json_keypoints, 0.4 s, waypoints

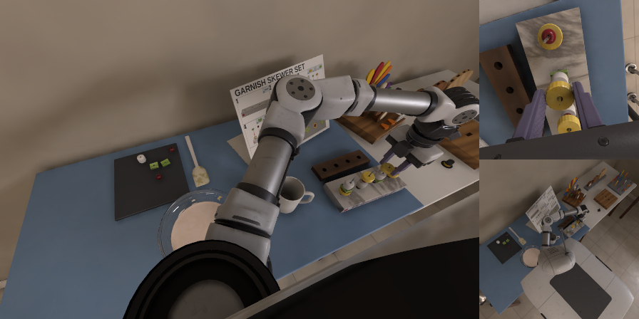R 394 -589 118, 1 0 -100, -100 3 -1, 34. Base. Head -22 52. Camera 240 -28 606, 57 -23 -79, -38 -93 0
{"arm": {"points": [392.4, -589.3, 238.2, 420.9, -590.2, 118.5, 366.9, -588.4, 117.9]}, "base": [0.0, 0.0, 0.000], "head": [-0.385, 0.908]}

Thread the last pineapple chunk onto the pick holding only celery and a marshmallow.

{"arm": {"points": [393.2, -589.5, 220.0, 420.8, -590.6, 100.4, 368.8, -588.9, 99.7]}, "base": [0.1, 0.0, 0.000]}
